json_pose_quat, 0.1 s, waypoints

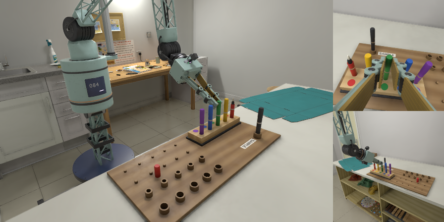R 925 197 144, 82 0 -57, 0 -100 0, 16. Base. Camera 1399 -447 440, -72 58 -39, 64 76 -5
{"arm": {"position": [0.925, 0.197, 0.144], "rotation": [0.001, 0.886, -0.002, 0.464], "gripper": 0.016}, "base": [0.000, 0.000, 0.000]}

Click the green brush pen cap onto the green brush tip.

{"arm": {"position": [0.925, 0.197, 0.143], "rotation": [0.001, 0.885, -0.002, 0.466], "gripper": 0.000}}
